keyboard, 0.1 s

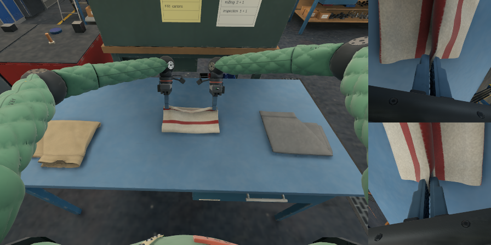R 159 651 635, -1 84 -54, 2 54 84, 4. L -92 651 647, 0 84 -54, -1 -54 -84, 4. Base. Head 0 50. Camera 1520, 0 77 63, 100 0 0

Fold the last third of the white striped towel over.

R> f6 w7 k1 x1 L> d1 f6 w7 k1 x4
